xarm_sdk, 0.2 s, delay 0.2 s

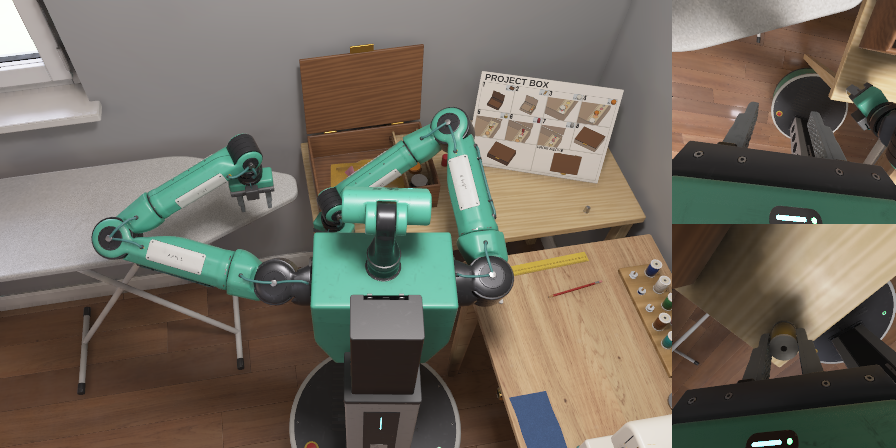R 341 125 829, 0 0 -100, -42 -91 0, 29. L 327 330 1055, 0 0 -100, 17 -98 1, 60. Base. Camera -711 63 2430, 58 3 -82, 2 -100 -3
right.set_servo_cartesian([341.0, 124.7, 828.5, 179.9, -0.3, -25.0])
right.set_gripper_position(223)
left.set_servo_cartesian([326.6, 329.6, 1054.7, 179.7, -0.1, 10.1])
left.set_gripper_position(460)
base.move(0.0, 0.0, 0.0)

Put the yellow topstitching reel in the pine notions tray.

right.set_servo_cartesian([341.7, 123.8, 845.2, 179.8, -0.2, -25.0])
right.set_gripper_position(177)
left.set_servo_cartesian([326.9, 329.7, 1054.7, 179.8, -0.1, 10.1])
base.move(0.0, 0.2, 0.0)
